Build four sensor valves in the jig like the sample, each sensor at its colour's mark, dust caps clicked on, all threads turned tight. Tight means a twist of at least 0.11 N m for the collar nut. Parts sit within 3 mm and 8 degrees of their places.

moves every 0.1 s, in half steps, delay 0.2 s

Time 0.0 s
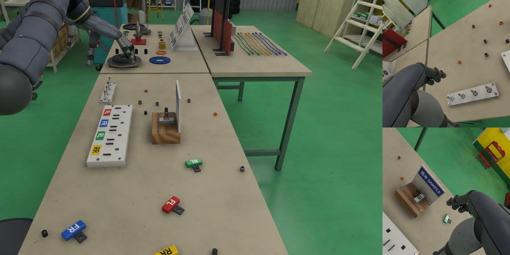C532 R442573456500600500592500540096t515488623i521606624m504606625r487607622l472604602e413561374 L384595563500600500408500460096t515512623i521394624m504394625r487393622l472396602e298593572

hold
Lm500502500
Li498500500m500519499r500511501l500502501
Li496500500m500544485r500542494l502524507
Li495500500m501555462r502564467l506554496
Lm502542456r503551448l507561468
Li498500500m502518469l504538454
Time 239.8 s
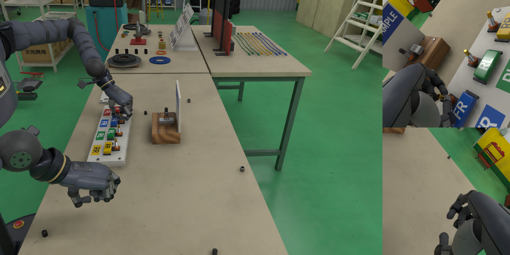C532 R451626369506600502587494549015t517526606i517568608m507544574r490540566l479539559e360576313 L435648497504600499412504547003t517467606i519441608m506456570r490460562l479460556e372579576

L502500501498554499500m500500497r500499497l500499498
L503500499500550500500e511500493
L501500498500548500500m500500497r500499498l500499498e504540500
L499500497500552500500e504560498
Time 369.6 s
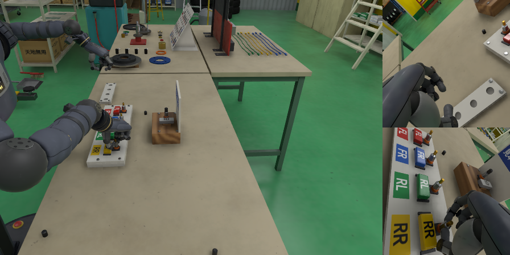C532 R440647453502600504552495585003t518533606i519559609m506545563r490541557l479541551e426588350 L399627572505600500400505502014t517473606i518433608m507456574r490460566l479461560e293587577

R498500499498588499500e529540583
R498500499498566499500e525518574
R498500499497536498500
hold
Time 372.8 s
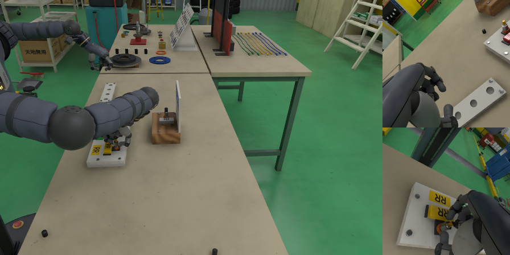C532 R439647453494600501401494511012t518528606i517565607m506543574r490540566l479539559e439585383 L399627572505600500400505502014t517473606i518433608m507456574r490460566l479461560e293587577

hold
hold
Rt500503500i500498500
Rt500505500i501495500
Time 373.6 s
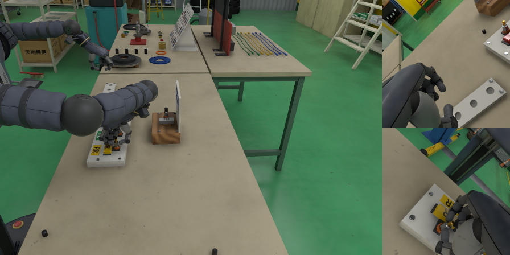C532 R439647453495600498403494477006t518532607i518562608m506543574r490540566l479539559e440584393 L399627572505600500400505502014t517473606i518433608m507456574r490460566l479461560e293587577

R503502499503576499500t500499499i500499499e492506429
R503502499501596498500t501503497i501497497m500500498r500501498l500500498
R504500498500606500500t501507496i501494496m500500497r500500497e479498400
R502500497502610501500t501508496i501493496m500500497r500500497l501500497
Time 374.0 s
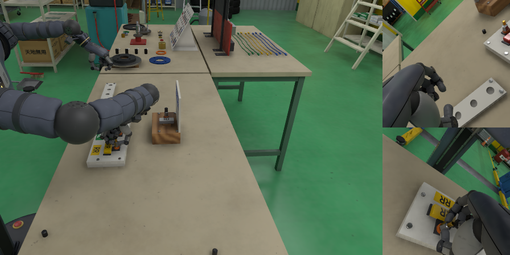C532 R439648453495600501402495519004t517532606i518559608m506544574r490540566l479539559e438585379 L399626572506600500400505502014t517473606i518433608m507456574r490460566l479461560e293587577

R502500497503610499500t501508496i502491496m500500497r500500497e466484399
R502500497501606498500m500500497r500500497l501501498
R501500498500590500500m500500497r500500497l500500498e473464437
R499500497502572501500t500508497m500500497r500500497l500500498
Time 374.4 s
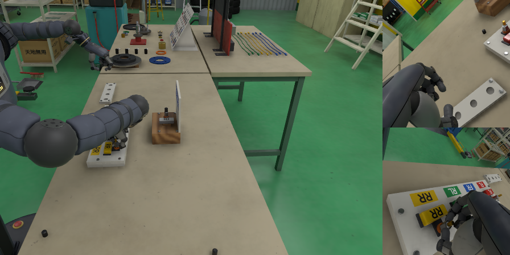C532 R440648453497600504437495578003t518534606i518559607m507544571r490540563l479540556e434583363 L399627572505600500400505502014t517473606i518433608m507456574r490460566l479461560e293588577

R499500497501564498500m500500497l500500498e488458474
R499500497501560498500m500500497r500501497l500501498e491472480 Le500502500
R497500498500558500500e486506480 Le500502500
R497500498500556500500i501490495m500500497l500501498e485540479
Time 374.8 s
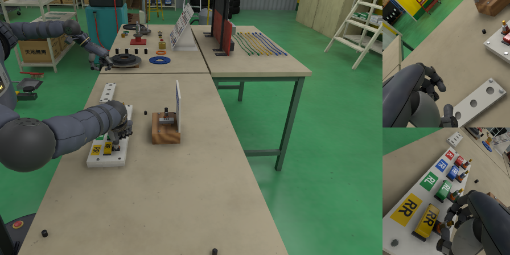C532 R441648453500600505496495600003t518534606i519559608m507544566r490540559l479540553e429575353 L399627572505600500400505502014t517473606i518433608m507456574r490460566l479461560e293587577

R498502499500556500500t501508496m500501498r499501499e484560481
R501502498500566500500
R499502497498578499500
R498502499499588497500m500501499r500502499
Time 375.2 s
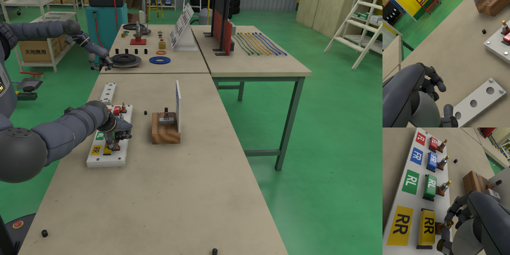C532 R440648453501600505537495593003t518534606i519559608m507544563r490541557l478541551e426585349 L399626572505600500400505502014t517473606i518433608m507456574r490460566l479461560e293588577

R498500499501598498500
R498500499501600498500
R498500499498586499500
R498500499498562499500e518530570
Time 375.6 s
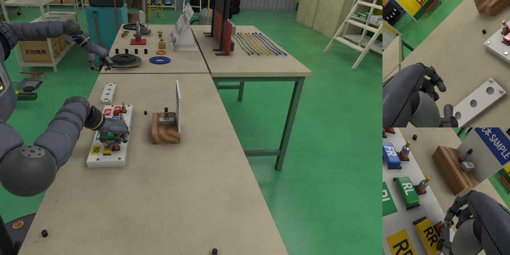C532 R440648452504600504581494558003t518534606i519559608m507545563r490543556l478541551e428594355 L399626572505600500400505502014t517473606i518433608m507456574r490460566l479461560e293588577

R498500499498532499500
hold
R500500500497502501500
hold
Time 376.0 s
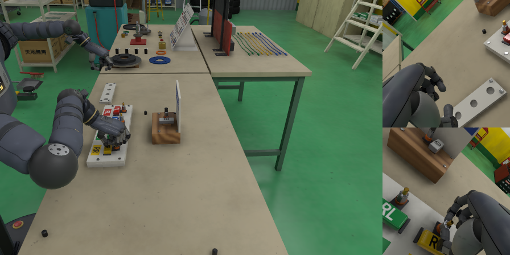C532 R440647452506600502599494516003t518534606i519558608m507545562r490543556l478541551e431601368 L399627572505600500400505502014t517473606i518433608m507456574r490460566l479461560e293587577

hold
hold
hold
Rt500504498i500495497
